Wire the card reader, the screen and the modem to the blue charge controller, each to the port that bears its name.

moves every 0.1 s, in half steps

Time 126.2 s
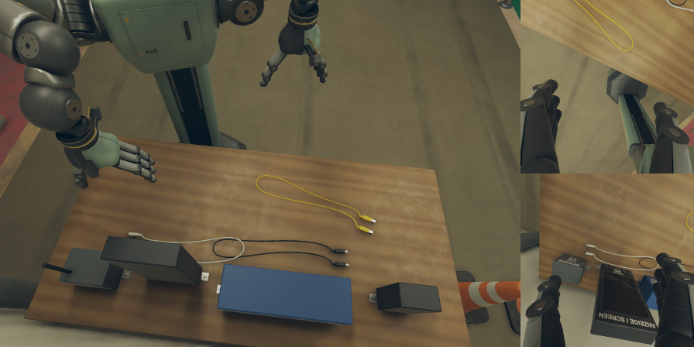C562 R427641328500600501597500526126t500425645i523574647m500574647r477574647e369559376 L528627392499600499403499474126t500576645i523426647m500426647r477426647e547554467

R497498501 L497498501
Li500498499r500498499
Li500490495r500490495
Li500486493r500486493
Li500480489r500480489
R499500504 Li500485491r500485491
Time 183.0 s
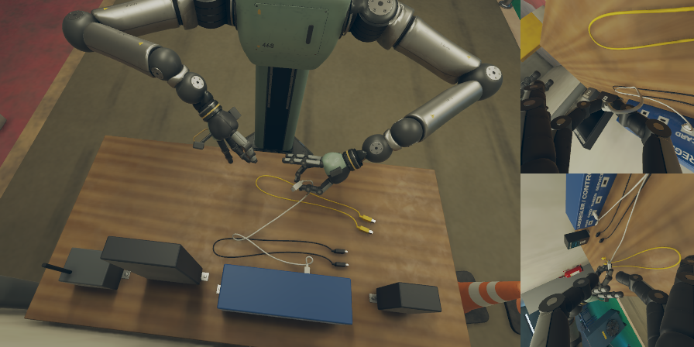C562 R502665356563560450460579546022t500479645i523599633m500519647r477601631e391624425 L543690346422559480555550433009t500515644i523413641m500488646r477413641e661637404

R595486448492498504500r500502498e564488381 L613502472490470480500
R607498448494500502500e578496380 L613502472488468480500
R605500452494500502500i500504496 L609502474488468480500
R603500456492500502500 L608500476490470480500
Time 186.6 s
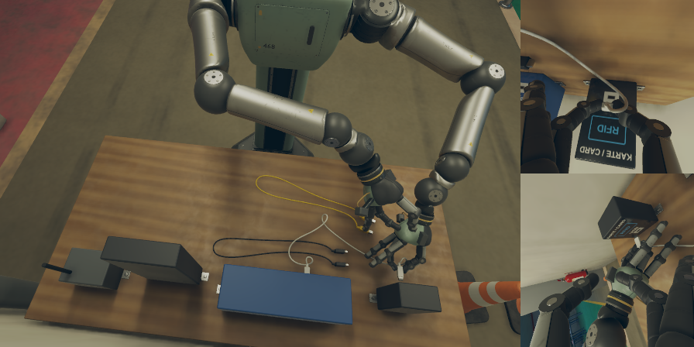C562 R597665308560554441453583529022t500479645i523597634m500519647r477603629e481621373 L611707289481568429598506479009t500514644i523413641m500488646r477413641e661638405

L500524496498496498500
L500524494498496498500
Ri500504497 L500520492500496500500
L498510490
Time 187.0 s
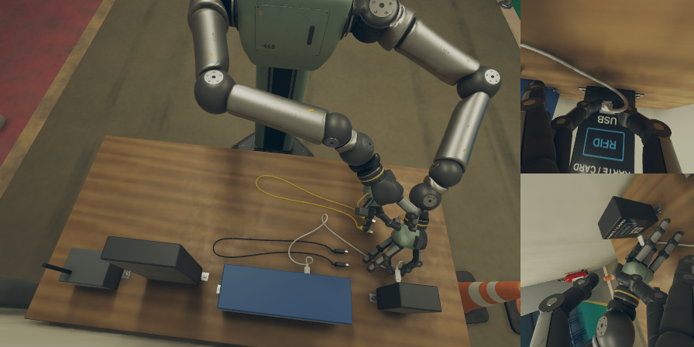C562 R597665308560554441453583529022t500479645i523597634m500519647r477603629e481621373 L611713288483568429598506482008t500514644i523413641m500488646r477413641e660640403

L498502488
Ri500504496
hold
Ri500504497
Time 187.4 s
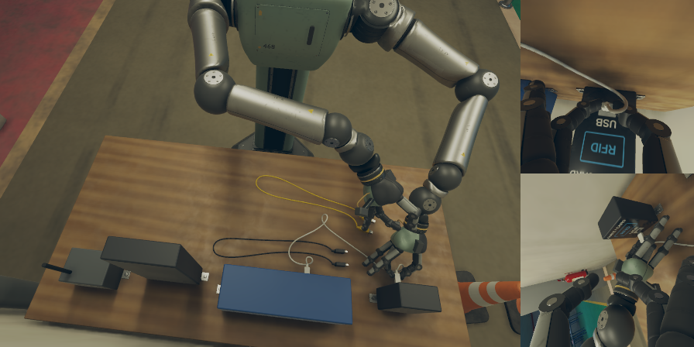C562 R597665308560554441453583529022t500479645i523600632m500519647r477603629e481621373 L611713286483568429598506483008t500514644i523413641m500488646r477413641e659641402

hold
hold
Ri500501499 L498498500
hold
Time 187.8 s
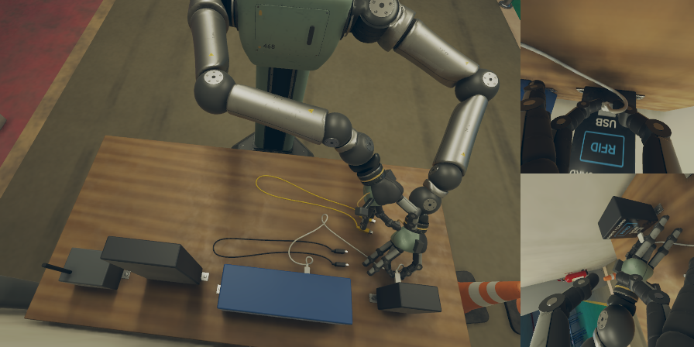C562 R597665308560554441453583529022t500479645i523603629m500519647r477603629e481621373 L611713286483568429598506483008t500514644i523413641m500488646r477413641e659641402

L496496496
L496496492
L498496488
L500494486
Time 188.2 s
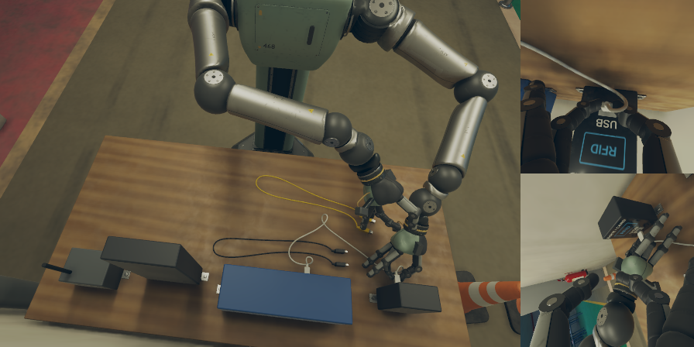C562 R597665308560554441453583529022t500479645i523602629m500519647r477603629e481621373 L611714284483568429598506483008t500514643i523413641m500488645r477413641e658642400

hold
hold
hold
L498494488
